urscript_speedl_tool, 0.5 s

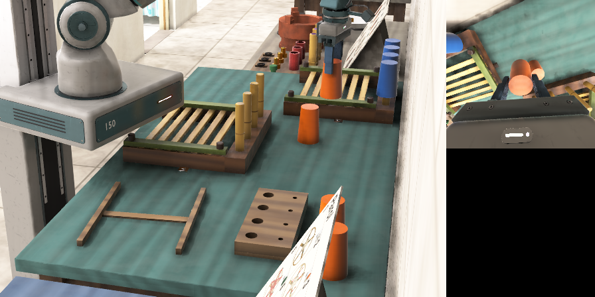R 285 567 1855, 0 100 0, -48 0 -88, 48. Base. Camera 1542, 0 40 92, 100 0 0

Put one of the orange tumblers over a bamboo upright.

speedl(in_tool([-0.201, 0.055, -0.107, 0.00, 0.00, 0.00]), a=5)
rq_move(158)
set_base([0.000, 0.000, 0.000])
